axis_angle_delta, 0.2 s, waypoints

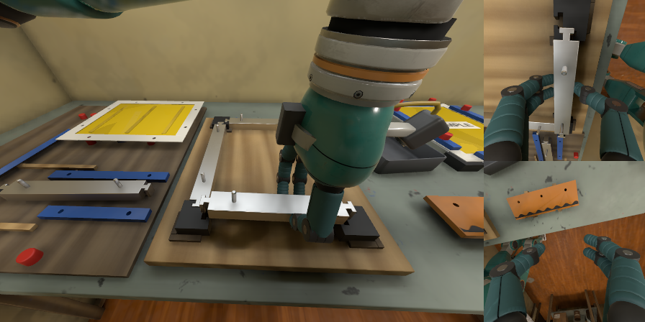R 333 -432 200, -1 0 -100, 1 -100 0, 59, tips 0 -39 146, 12 38 147, -12 38 147. L 321 -26 66, 4 4 -100, -99 -15 -5, 24, tips 0 20 144, 12 -21 145, -12 -20 145. Base. Head 12 41. Camera 191 17 247, 74 15 -66, 20 -98 0

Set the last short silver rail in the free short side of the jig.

right position: 0.0 0.1 0.0; rotation: 0.78 0.63 -0.02 0.2; gripper: 6.0; thumb: 0.0 -0.1 0.0; index: 0.0 0.1 0.0; middle: 0.0 0.1 0.0
left position: -0.2 0.0 -0.6; rotation: 0.97 -0.26 0.00 1.1; gripper: 0.9; thumb: 0.0 -2.6 -1.2; index: 0.0 2.2 -0.8; middle: 0.0 2.1 -0.8
base: 0.0 0.0 0.0
head: 0.1 -1.0
